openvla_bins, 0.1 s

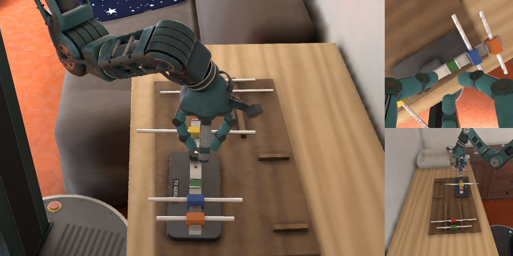R 20 37 1022, -4 79 61, -86 28 -42, 30, tips 0 -25 152, 19 11 152, -19 11 152. Camera 916, 2 -73 -68

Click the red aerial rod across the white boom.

131 116 142 127 127 128 72 128 128 128 128 128 128 128 128 128
